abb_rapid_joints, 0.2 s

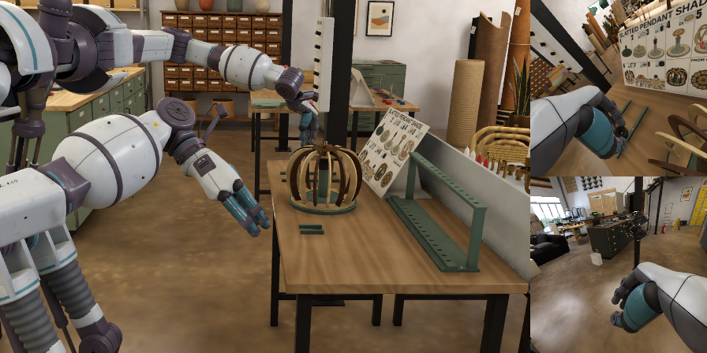R joints 61 55 -58 137 18 -104 136, 607 -225 1063, 53 25 -81, 44 -90 0, 15, tips 21 40 154, 33 75 155, 9 75 155. L joints 105 88 -104 97 50 -75 94, 561 763 1001, 0 0 -100, -26 -97 0, 18, tips 21 -37 153, 34 -78 155, 9 -73 154. Torso joints 530. Base. Camera 827 -1150 1437, -20 94 -29, 98 22 2
T_ROB_R: MoveAbsJ [61.2,55.5,-58.4,136.9,17.7,-104.4,136.1], vmax, fine, tool0;
T_ROB_R: g_MoveTo 14.7;
T_ROB_R: Set_thumb [21.3,40.2,153.5];
T_ROB_R: Set_index [33.4,75.2,154.8];
T_ROB_R: Set_middle [9.4,75.5,155.0];
T_ROB_L: MoveAbsJ [104.5,88.4,-103.6,97.3,49.7,-75.2,94.1], vmax, fine, tool0;
T_ROB_L: g_MoveTo 18.4;
T_ROB_L: Set_thumb [21.1,-36.6,153.4];
T_ROB_L: Set_index [33.8,-77.5,154.8];
T_ROB_L: Set_middle [8.8,-73.2,154.4];
Set_torso [530.2];
Set_base [0.0,0.0,0.0];

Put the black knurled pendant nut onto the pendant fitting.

T_ROB_R: g_MoveTo 14.3;
T_ROB_R: Set_thumb [21.4,39.7,153.3];
T_ROB_R: Set_index [33.4,75.1,154.9];
T_ROB_L: MoveAbsJ [107.2,85.6,-103.3,99.7,50.9,-80.8,95.8], vmax, fine, tool0;
T_ROB_L: g_MoveTo 4.0;
T_ROB_L: Set_thumb [23.0,-51.9,149.4];
T_ROB_L: Set_index [32.3,-69.1,152.1];
T_ROB_L: Set_middle [8.5,-68.0,152.2];
Set_base [0.0,-0.1,0.0];
